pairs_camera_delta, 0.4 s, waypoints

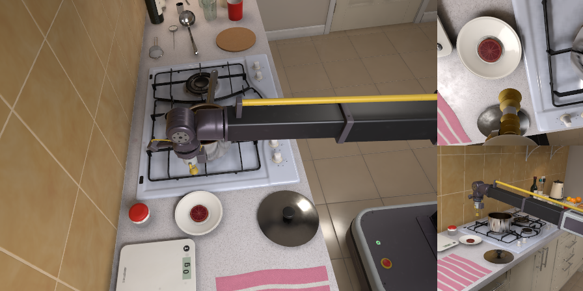R -69 71 875, 9 60 79, -7 -79 61, 40. Camera 1810, -9 -61 -79

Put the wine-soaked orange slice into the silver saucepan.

position x=-1 y=+103 z=+60 rotation rx=-0.1 ry=-0.1 rz=+0.0
